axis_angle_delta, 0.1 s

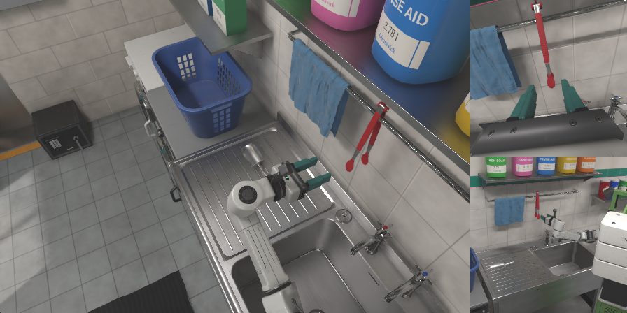R 244 698 1223, 59 80 -10, 81 -59 0, 50. Camera 321 148 1950, -32 53 -78, 88 47 -5

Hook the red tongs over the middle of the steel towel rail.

position: -0.9 -1.3 -0.1; rotation: -0.33 -0.18 -0.93 0.2
